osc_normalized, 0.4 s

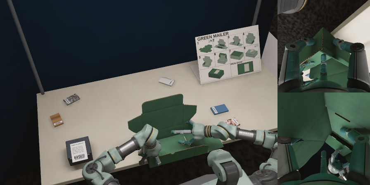R 559 -113 64, 59 72 -37, -81 57 -17, 97, tips 0 -57 147, 49 28 147, -49 28 147. L 476 64 53, 13 -15 -98, 38 92 -8, 56, tips 0 37 146, 32 -17 146, -30 -18 146. Base. Camera -369 395 1409, 67 -22 -70, -35 -93 -4

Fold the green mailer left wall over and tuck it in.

[0.000, 0.000, 0.000, 0.000, 0.000, 0.000, -0.53, 0.000, 0.000, 0.000, 0.000, 0.001, -0.006, 0.000, 0.000, 0.000, 0.000, 0.000, 0.000, 0.000, 0.000, 0.000, 0.17, 0.000, 0.018, 0.002, 0.012, -0.016, 0.003, -0.007, 0.005, -0.002, 0.000, 0.000, 0.000]
